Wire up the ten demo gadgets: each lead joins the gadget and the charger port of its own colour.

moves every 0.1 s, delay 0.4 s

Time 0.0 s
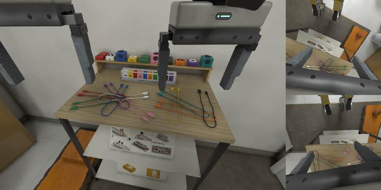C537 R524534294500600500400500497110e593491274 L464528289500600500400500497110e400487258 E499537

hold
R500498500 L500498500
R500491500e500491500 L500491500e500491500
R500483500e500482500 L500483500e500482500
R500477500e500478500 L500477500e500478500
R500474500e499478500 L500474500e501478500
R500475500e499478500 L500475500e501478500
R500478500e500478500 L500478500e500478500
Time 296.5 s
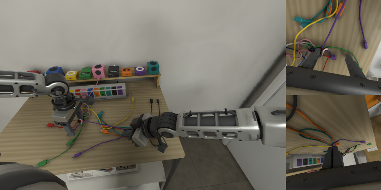C542 R481615313431567529461500408002e577545271 L430614320494600500494499400070e383527279 E525542

R502501501 L498502497499500492500
R503503502500501499500 L496503495498500483500
R504503503499501498500 L495503494499500479500
R504503503 L495503494499500478500
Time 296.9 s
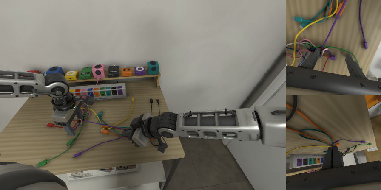C542 R481615313431567529462500408002e577545271 L430614320494600500495499400070e383527279 E525542

R504503503499501499500 L495503495499500478500
R504504503 L495502496499500479500
R504504503500501498500 L494502496499500479500
R505504503500502498500 L494503496499500479500
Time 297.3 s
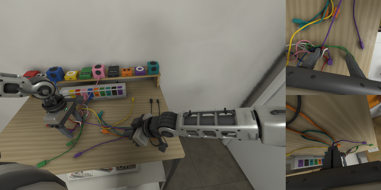C542 R483616315433568529461500408002e577544271 L429616317522597497493498400070e382518273 E525542

R505504502499502499500 L494503496499500479500
R506504503499501499500 L494503496499500480500
L495501498500500488500
L497501500500499496500
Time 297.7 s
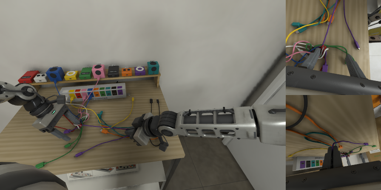C542 R484618316434569530459501409002e576544271 L427617315552585495492499400070e381519270 E525542

hold
L500500500
hold
hold
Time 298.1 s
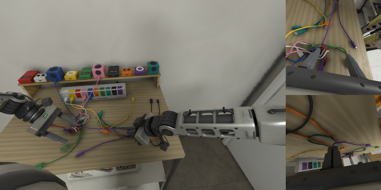C542 R485619316435570530458500409002e576544271 L426617314567574494491500400070e381523270 E525542

hold
hold
R502500500 L498499500
R504500499 L496498499
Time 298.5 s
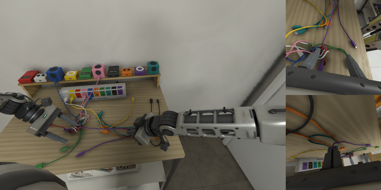C542 R485619316435570530458500409002e576544271 L426617314567574494492499400070e380523270 E525542

R505500499 L495498499
R504500500 L495498500
R504500500 L496498500
R505500500 L496498500
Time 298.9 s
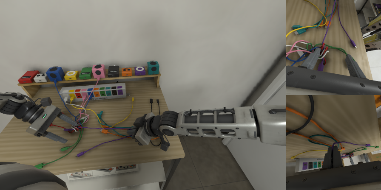C542 R486619316435570530458500409002e577544271 L425617314567574494492499400070e380522270 E525542

R505500500 L495498500
R505500500 L495497500
R504500500 L496497499
R504500500 L496498499
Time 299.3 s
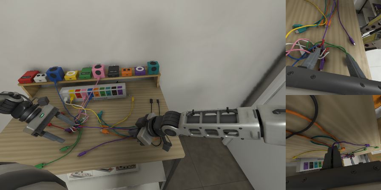C542 R488619316435570530459501409002e578544271 L424616314567574494492499400070e380522269 E525542

R504500499 L496498499
R504500499 L496498500
R504500500 L496498500
R504500500 L497498500
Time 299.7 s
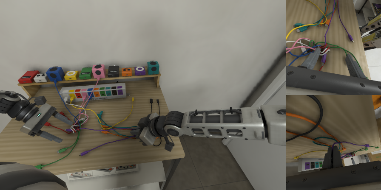C542 R489619316435570530459501409002e580543270 L421615313567574494492499400070e380521269 E525542

R504500500 L497498499
R504500500 L497498500
L498499500
hold
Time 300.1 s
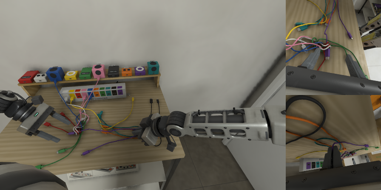C542 R491619316435570530458500409002e581543270 L420614313567574494492499400070e380520268 E525542

hold
L500503502495501506460
L500505504490501512460
R500500500 L501506505489501514469
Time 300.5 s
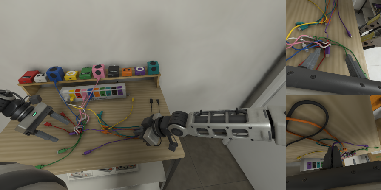C542 R492619316435570530459500409002e582543269 L419614313567574494492499400070e380520268 E525542

L501506504489500515500
L501506504489500515500
L500506505489501515500
L500506505489501514500
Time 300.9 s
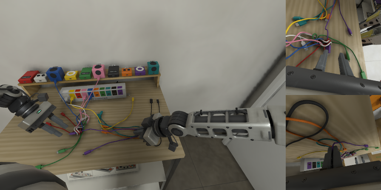C542 R492619316435570530458500409002e582543269 L419615315556581484491487401025e381521271 E525542

L500506505488500514500
L500506505488500515500
L501506505490500514500
L501503503494500509500
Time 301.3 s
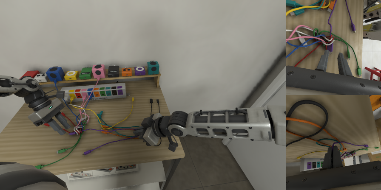C542 R492619316435570530458500409002e582543269 L419618317537588470495469405026e383527278 E525542

hold
hold
hold
L500500500500500500494
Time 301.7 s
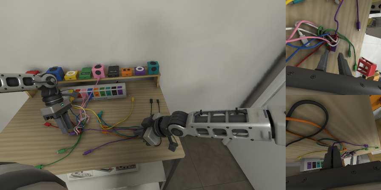C542 R492619316435570530458500409002e582543269 L419620318521588457502456410026e386535284 E525542

hold
hold
hold
L500501500
L501504499
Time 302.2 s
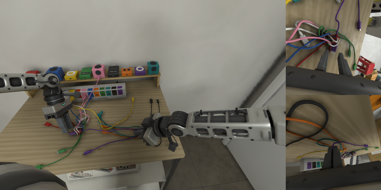C542 R492619316435570530458500409002e582543269 L419620318520588457503455411019e386535284 E525542

L501506498
L501506498
L501506498
L501506497
L501505497
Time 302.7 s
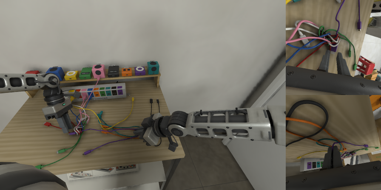C542 R492619316435570530458500409002e582543269 L420621318520588457503455410020e386536284 E525542

hold
L501501499
hold
hold
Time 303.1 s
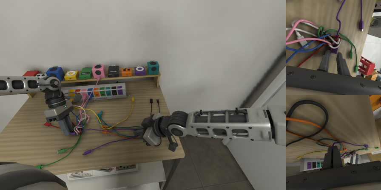C542 R492619316435570530458500409002e582543269 L420624317520588457503455411020e386537284 E525542

hold
L501501500500500499481
hold
L500500499
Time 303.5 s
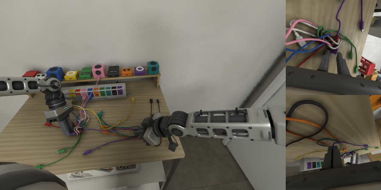C542 R492619316435570530458500409002e582543269 L420624317520588457503456410020e386537284 E525542

hold
hold
hold
hold
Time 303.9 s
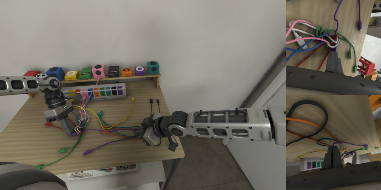C542 R492619316435570530458501409002e582543270 L420623317521588457502455411000e386536285 E525542

hold
hold
hold
L500499500507499500524
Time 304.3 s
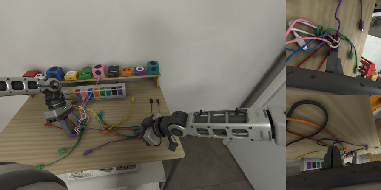C542 R492619316435570530459500409002e582543269 L420624317521588457502456410000e386536284 E525542

L500499499513498500500
L500498498515498501500
L500499498515498500500
L501498499516498500500
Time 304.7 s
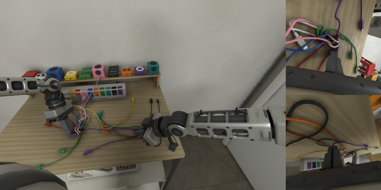C542 R492619316435570530459500409002e582543269 L420624317521589461503459409008e385535283 E525542

L500498498515498500500
L501498499509499500500
hold
hold
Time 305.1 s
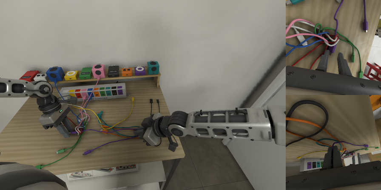C542 R492619316435570530459500409002e582543269 L420623316521596483506481402024e382524276 E525542

hold
L500497499506500500500e498495492
L500495498511500500500
L500495496508499500500
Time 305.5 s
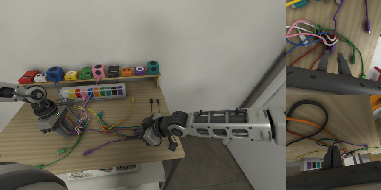C542 R492619316435570530458500409002e582543269 L420623316521597491507489401024e382521274 E525542

L501498495
L502500496500500500500
L502501496
L501502497
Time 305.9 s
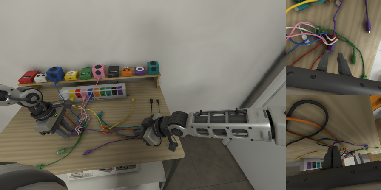C542 R492619316435570530458500409002e582543270 L421621315521598501507499400024e381517271 E525542

L500504498
L500504498
L500502496
L501503495
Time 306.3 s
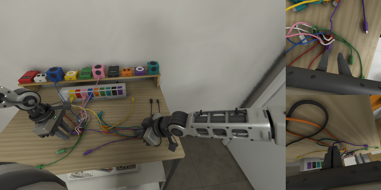C542 R492619316435570530458500409002e582543269 L421621313521598501507500400024e381517270 E525542

L501504495
L501504496
L500505497
L500505497
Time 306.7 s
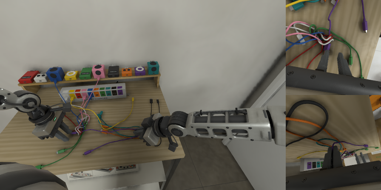C542 R492619316435570530458500409002e582543270 L421622312521598501507500400024e381517270 E525542

L500504497
hold
hold
L499499500
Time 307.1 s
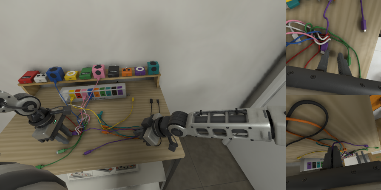C542 R492619316435570530458500409002e582543269 L422624310521598501507499400024e382517271 E525542

L499497501
L499496502
L499496502
L499496504
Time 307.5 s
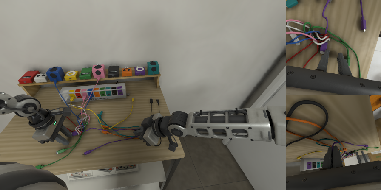C542 R492619316435570530458500409002e582543269 L422624310521598501507500400024e382517271 E525542

L499496505
L499497506
L498498506
L498499505
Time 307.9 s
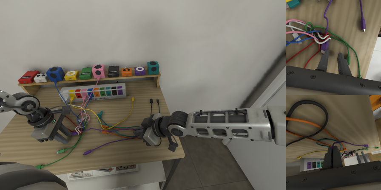C542 R492619316435570530458500409002e582543269 L421623311521598501507499400024e381516270 E525542

L499500505
L499500505
L499500505
hold
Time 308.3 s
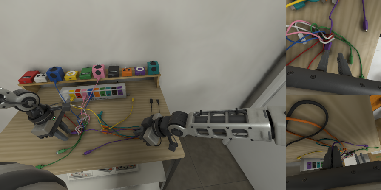C542 R492619316435570530458500409002e582543269 L420622313521598501507499400024e381517270 E525542

L500501501
hold
hold
L500499502495501502500
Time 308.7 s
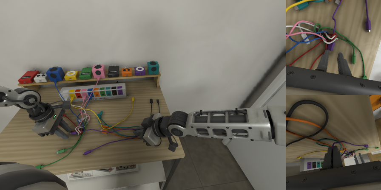C542 R492619316435570530458500409002e582543269 L420622315521598501507499400024e381517271 E525542

L501498504490502505500
L501498505488503506500
L501499504488503505500
L501499504488503505500
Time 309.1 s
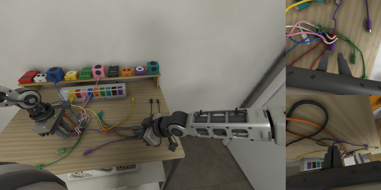C542 R492619316435570530458500409002e582543270 L420622316520598498507497400024e382518272 E525542

L501498505488503505500
L501498505489503505500
L502499504490503505500
L502502502493502504500
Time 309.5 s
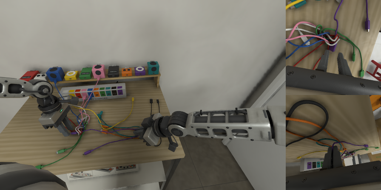C542 R492619316435570530458500409002e582543269 L421621317512597480503479402024e383527278 E525542

L502505500
L502506497
L502506497
L502506498
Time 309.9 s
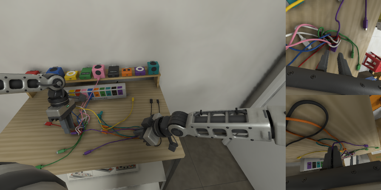C542 R492619316435570530458500409002e582543269 L421621319505594466501465406024e386535284 E525542

L501506498
L501506498
L501504498
L500503499
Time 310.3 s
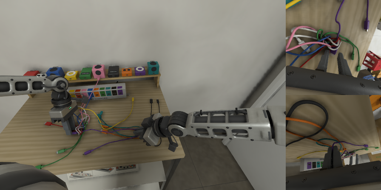C542 R492619316435570530458500409002e582543269 L422623318504594465501465406024e386536284 E525542

L500502499
hold
hold
R500499500505500499500e503506498
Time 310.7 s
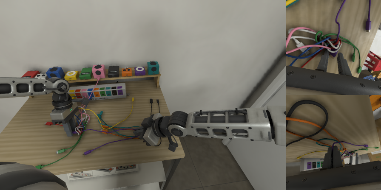C542 R492619316435570530458500409002e582543269 L422625318504594466502466406024e386537285 E525542

R499498499510500498500
R499497500513500498500
R500496501515500498500
R500495502517500498500
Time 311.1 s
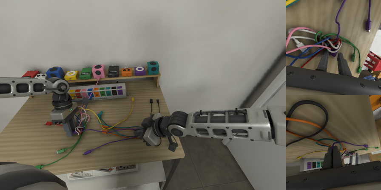C542 R492619316436570532459503409002e582543269 L422625318504594466502466406024e386537285 E525542

R500495502518500498500
R500496501518500498500
R500496501518501498500
R500495501517501498500
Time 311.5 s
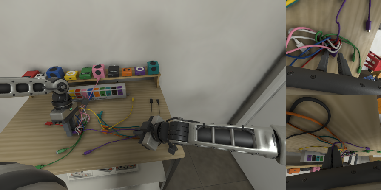C542 R492617316438563546459524412002e588558262 L422624318504594466502466406024e386536285 E525542

R499495501517500497500
R500495501518500497500
R499495500518500498500
R499495500518500498500
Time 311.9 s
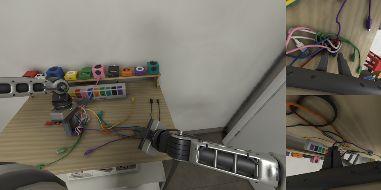C542 R492615316440551561459547421002e589572253 L422624318504594466502466406024e386536285 E525542

R499496501518500498500
R500496501517500498500
R500495500517500498500e490520477
R500496500515500497500e490518479
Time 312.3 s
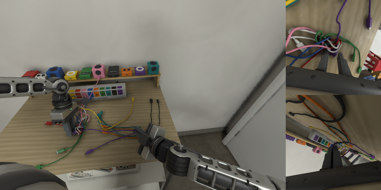C542 R492613316441535573462567437002e587583244 L422624318504594466502466406024e386536285 E525542

R499498500509500498500e493511486
R499499500
hold
hold
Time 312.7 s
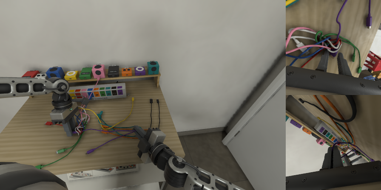C542 R492611317442519580464582455002e583592234 L422625318504594466502466406024e386536285 E525542

L500502499506500499500
L500502500513500499500
L500502500515499500500
L500501501515499500500
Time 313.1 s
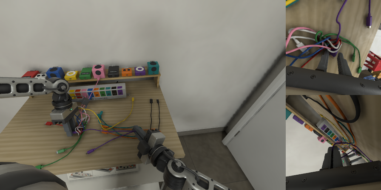C542 R492611317442517580465583457002e583593232 L422625318504594466502466406024e386537285 E525542

L500500501516500499500
L500500501516500499500
L500500501516500499500
L500500501517500499500
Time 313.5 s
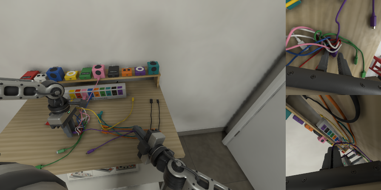C542 R492611317442517580465583457002e583593232 L422625318505599485502485401024e383529280 E525542

L499499501517500500500
L500499500517500500500
L500499500517500500500
L500499501516500499500
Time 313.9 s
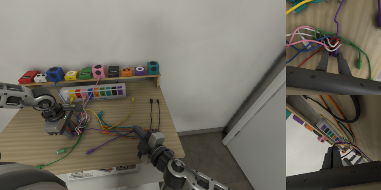C542 R492611316442517580465583457002e583593232 L422625318506599510502510401024e382521275 E525542

L500499501510500499500
hold
hold
hold
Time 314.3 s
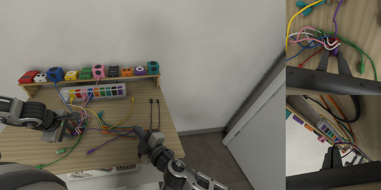C542 R492611317442517580465583457002e583593233 L422625318506594534502534406024e381518271 E525542

L500501502500500500476
hold
hold
L500501500
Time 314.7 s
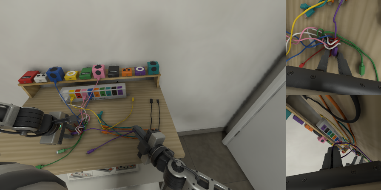C542 R492611317442517580465583457002e583593232 L422624318507593537502537407024e381518271 E525542

hold
hold
L500502500
hold
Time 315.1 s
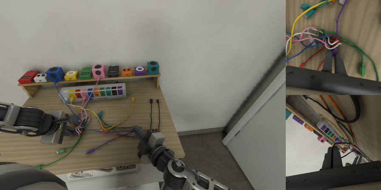C542 R492611317442517580465583457002e583593232 L422625318507593537502537407008e381518271 E525542

L500503500
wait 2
L499502500500498503500
L498501499500496506500
L497500499499495508500
L496499499499494508500
L497498500499493510500
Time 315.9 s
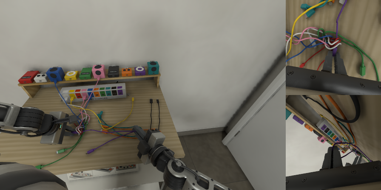C542 R492611317442517580465583457002e583593232 L422625318505593537503537407008e381519271 E525542

L497497501500492512500
L497498500499492512500
L497498500499492512500
L498498501499492512500
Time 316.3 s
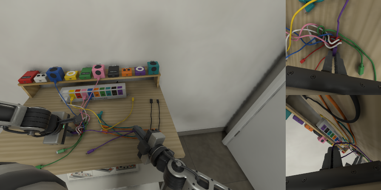C542 R492611317442517580465583457002e583593232 L421624318490593536506537407008e382522274 E525542

L499498501499492512500
L500498500499491512500
L500498500499492512500
L500499500499495508500
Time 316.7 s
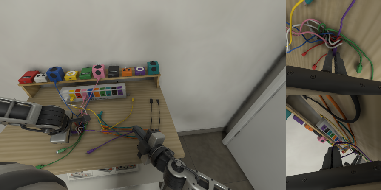C542 R492611317442517580465583457002e583593232 L420623318470590532511537408008e383530279 E525542

hold
hold
R502500500 L500501502500497500500
R504499500 L501501503500495500500
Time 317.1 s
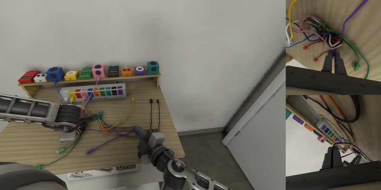C542 R492611317443517580465583457002e583593232 L420622318454585527515537408008e386539285 E525542

R505499500 L503501503500496500500
R505499501 L504501502
R505499501 L505502502
R504499500 L505502502
